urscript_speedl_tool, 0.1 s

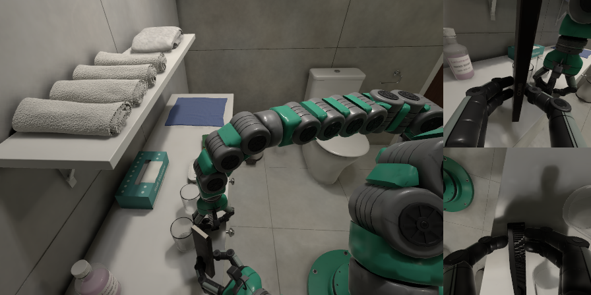R -50 655 399, -2 100 0, -97 -2 -25, 23, tips 0 -22 129, 12 18 131, -12 18 131. L -55 546 235, -69 28 67, 69 -1 72, 10, tips 0 14 146, 12 -13 147, -12 -12 147. Camera 656, -2 64 77, 100 4 0

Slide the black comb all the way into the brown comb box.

speedl(in_tool([-0.012, -0.014, -0.081, -0.23, 0.08, 0.00]), a=5) # right
rq_move(239) # right
set_thumb([0.000, 0.000, 0.000]) # right
set_index([0.000, -0.013, -0.001]) # right
set_middle([0.000, -0.016, -0.002]) # right
speedl(in_tool([0.003, 0.018, 0.011, 0.00, 0.00, 0.00]), a=5) # left
rq_move(255) # left
set_thumb([0.000, 0.000, 0.000]) # left
set_index([0.000, 0.000, 0.000]) # left
set_middle([0.000, 0.000, 0.000]) # left
